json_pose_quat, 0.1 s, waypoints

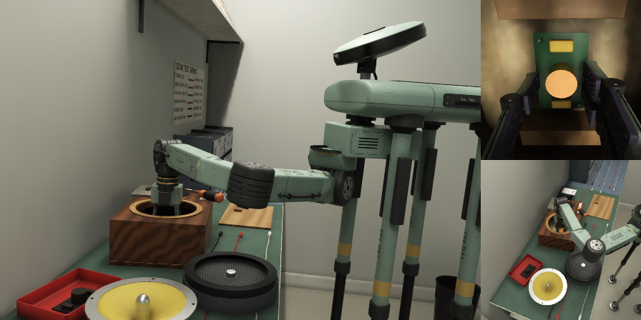R 691 -60 50, 0 0 -100, -99 11 0, 45. Base. Camera 618 1108 462, -11 -98 -15, -99 10 7
{"arm": {"position": [0.691, -0.060, 0.050], "rotation": [0.001, -0.668, 0.744, -0.001], "gripper": 0.045}, "base": [0.000, 0.000, 0.000]}

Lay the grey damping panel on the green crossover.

{"arm": {"position": [0.691, -0.060, 0.062], "rotation": [0.001, -0.668, 0.744, -0.005]}}
